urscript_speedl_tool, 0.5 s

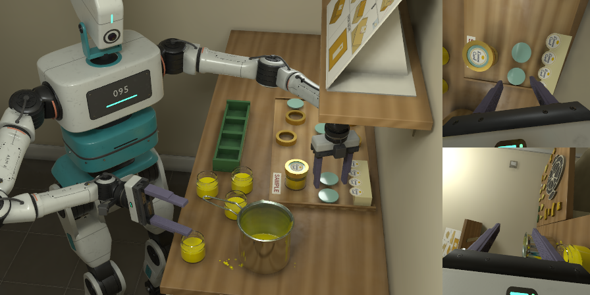R -106 1099 1126, 86 -6 -51, 6 100 -2, 90. L 313 1212 1391, 0 100 0, 98 0 21, 75. Base. Camera 1290, -1 61 79, 100 1 0

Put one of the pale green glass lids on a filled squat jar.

speedl(in_tool([-0.004, 0.007, 0.006, -0.01, -0.07, -0.11]), a=5) # right
rq_move(76) # right
speedl(in_tool([0.000, 0.000, 0.000, 0.00, 0.00, 0.00]), a=5) # left
rq_move(105) # left
set_base([0.000, 0.000, 0.000])
